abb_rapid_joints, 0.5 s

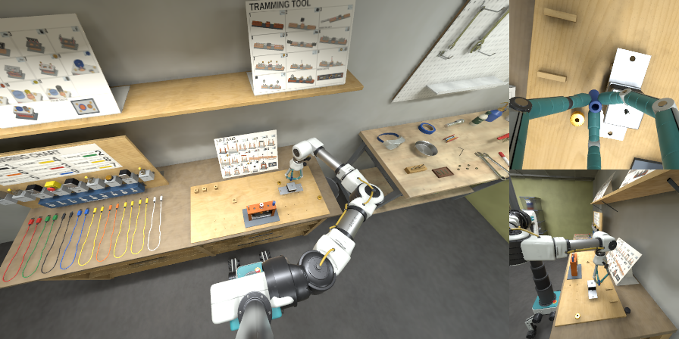R joints 80 62 -85 83 -95 85 38, 550 -381 103, 0 0 -100, -95 31 0, 10, tips 0 -11 198, 11 6 199, -10 6 199. Torso joints 435. Base. Camera 51 -26 1087, 53 -11 -84, -21 -98 -1
MoveAbsJ [79.9,62.5,-84.8,82.6,-94.7,85.1,38.0], vmax, fine, tool0;
g_MoveTo 10.2;
Set_thumb [0.0,-10.8,198.3];
Set_index [10.6,5.8,198.8];
Set_middle [-10.1,5.8,198.8];
Set_torso [435.2];
Set_base [0.0,0.0,0.0];

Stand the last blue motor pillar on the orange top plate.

MoveAbsJ [86.3,61.3,-81.8,100.6,-91.3,94.9,31.8], vmax, fine, tool0;
g_MoveTo 0.0;
Set_thumb [0.0,-1.3,194.7];
Set_index [-3.6,-1.5,193.3];
Set_middle [4.7,-2.8,192.9];
Set_base [0.0,-0.2,0.0];
